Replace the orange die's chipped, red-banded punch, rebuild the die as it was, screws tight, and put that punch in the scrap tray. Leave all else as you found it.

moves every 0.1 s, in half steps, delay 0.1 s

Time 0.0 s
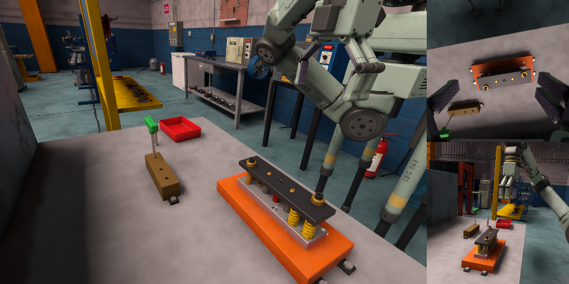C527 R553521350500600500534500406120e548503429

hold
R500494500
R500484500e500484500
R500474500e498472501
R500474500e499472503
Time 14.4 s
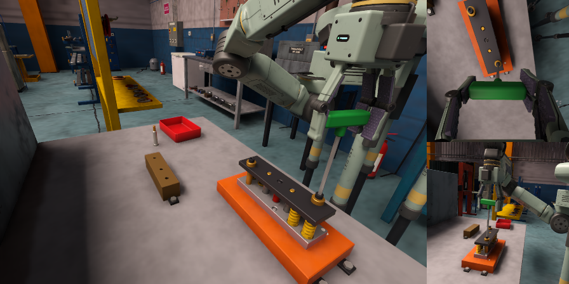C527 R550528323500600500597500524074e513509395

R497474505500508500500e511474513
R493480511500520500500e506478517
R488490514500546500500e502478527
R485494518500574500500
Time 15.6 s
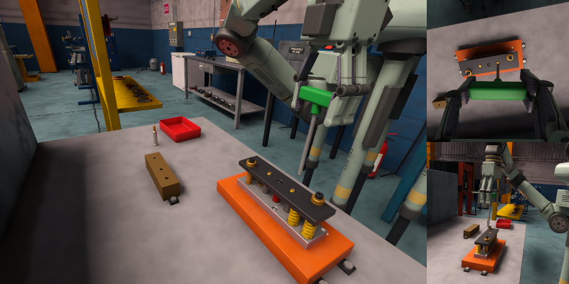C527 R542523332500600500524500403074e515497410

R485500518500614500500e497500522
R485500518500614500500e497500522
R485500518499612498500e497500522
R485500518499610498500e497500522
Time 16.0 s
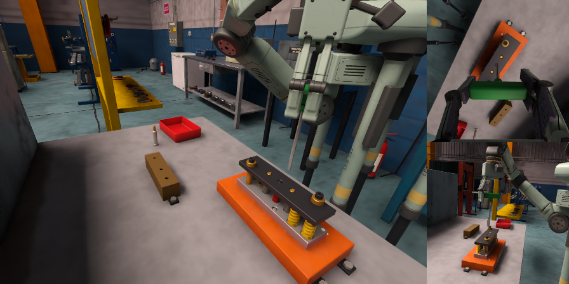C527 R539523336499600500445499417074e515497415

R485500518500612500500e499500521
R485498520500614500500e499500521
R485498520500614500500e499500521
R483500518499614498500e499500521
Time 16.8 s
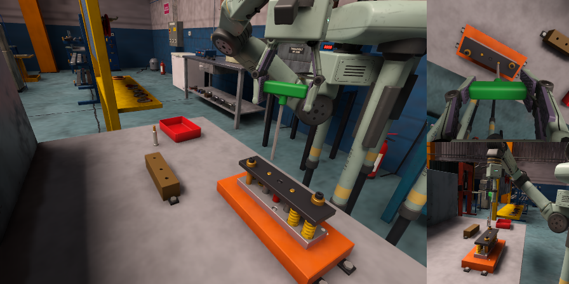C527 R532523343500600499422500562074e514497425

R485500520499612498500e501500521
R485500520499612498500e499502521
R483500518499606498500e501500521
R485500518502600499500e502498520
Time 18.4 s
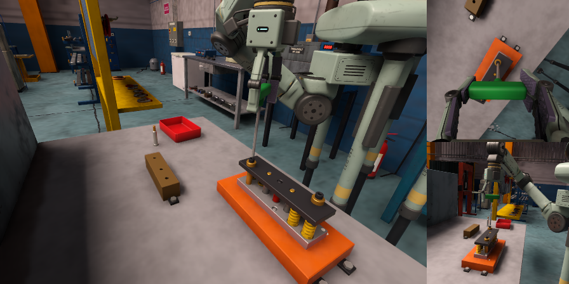C527 R524527352500600500548500588074e513499435

R500510500500500500500
R500506500
R500502500
hold
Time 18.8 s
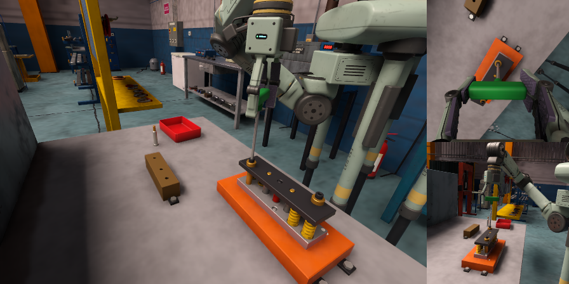C527 R524529352499600500547501588074e512500436

hold
R500500500500474500500
R500500500500444500500
R500500500500416500500e471544476
R500500500500398500500
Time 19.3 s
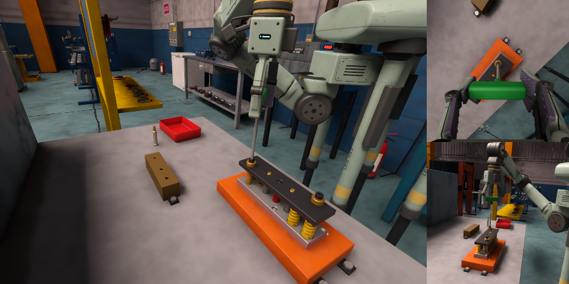C527 R524529352499600500529501596074e510502435

R500500500500388500500e475544475
R500500500500388500500e487522487
R500500500500388500500e497506497
R500500500498388501500e501500502
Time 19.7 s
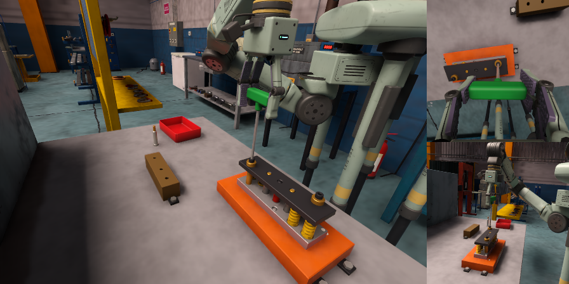C527 R524529352500600499453500588074e506511430

R500500500498386501500e501500502
R500500500500386500500e500500500
R500500500501388502500e500500500
R502500499499390503500e500500500
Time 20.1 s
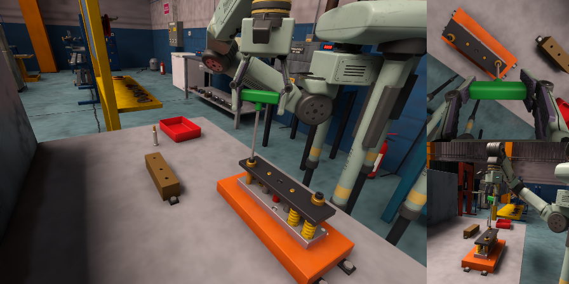C527 R524529352501600499403501524074e506511430

R500500500498386501500e500498500
R500500500500388500500e500498500
R500500500500388500500e502498499
R500500500498386501500e503498501
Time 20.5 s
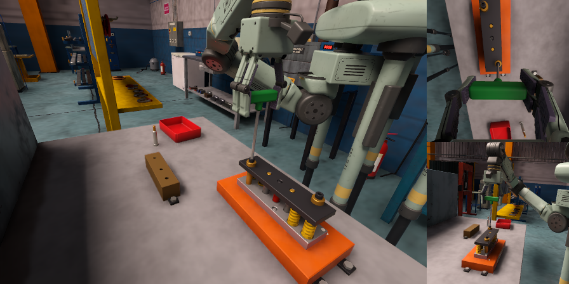C527 R524529352501600500416500445074e505510430

R500500500498386501500e503496501
R500500500500388500500e500498500
R500500500500390500500e499500498
R500500500500390500500e500500500
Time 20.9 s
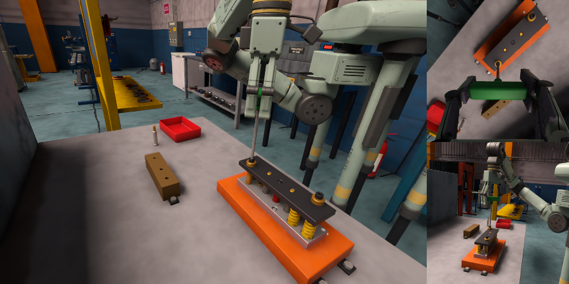C527 R524529352501600500475500403074e506510430

R500500500498386501500e502498499
R500500500500384500500e503496501
R500500500500386500500e500498500
R500500500500388500500e500500500
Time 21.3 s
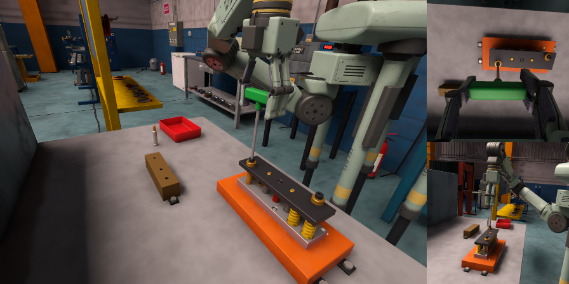C527 R524529352500600500563500423074e506510430

R500500500498390501500e500500500
R500500500500396500500e500500500
R500500500500432500500
R502500499500474500500
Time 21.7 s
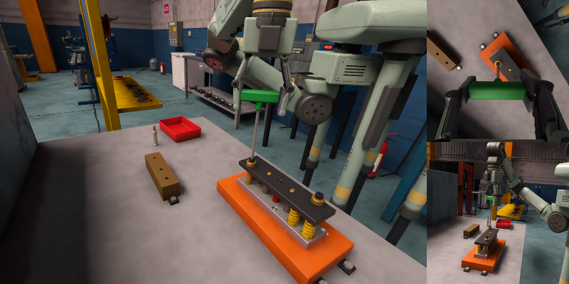C527 R524528352500600500600500492074e506510430

hold
hold
hold
R500500500
R500500500499504498500
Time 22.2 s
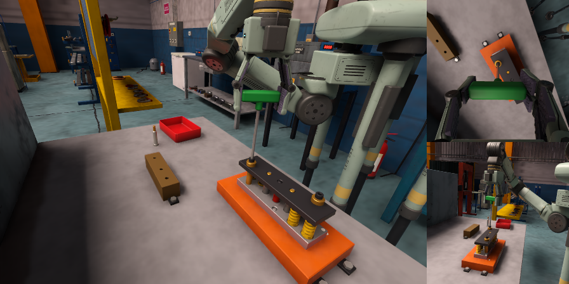C527 R524529352499600500600501504074e506510429

R500500500499510498500
R500492500500510500500e508486506
R500478500e511478503
R494472502500502500500e515474506
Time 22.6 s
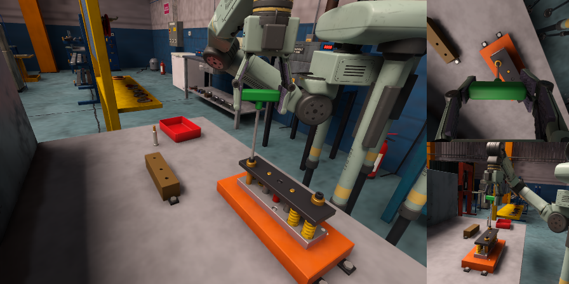C527 R524527352500600500600500498074e506509430

R484474508500504500500e514476512
R461486517500510500500e510486524
R435500528500516500500e502502539
R415514536500526500500e498512545
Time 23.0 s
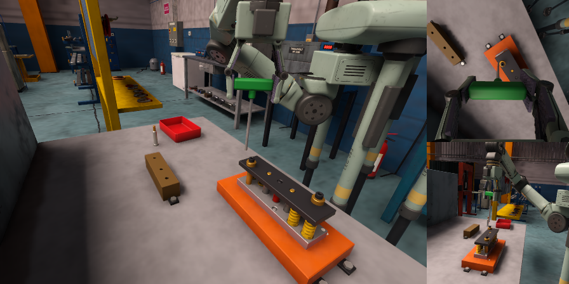C527 R519523355500600500600500493074e509504433

R406524541500534500500e496518546
R402528543501544502500e499516542
R402528543501552502500e502512539
R402530543501558502500e503508535
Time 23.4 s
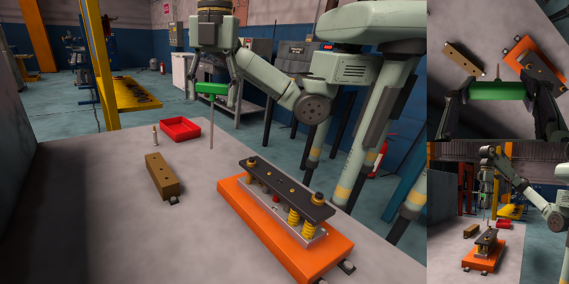C527 R498528363500600500594500466074e508508442

R402532543500562500500
R401534543500560500500
R402534541501554502500
R407534539501544502500
